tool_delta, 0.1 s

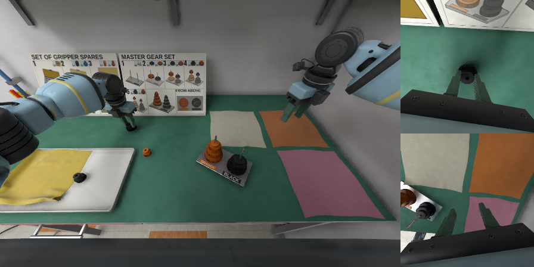R 319 308 352, 0 100 0, 94 0 34, 53. L -341 454 461, 0 100 -1, 98 0 -18, 28. Base. Head 0 49. Camera 1310, 0 75 66, 100 0 0

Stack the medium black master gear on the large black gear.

R500500500 L499503476500500500472 B500500500 E500500
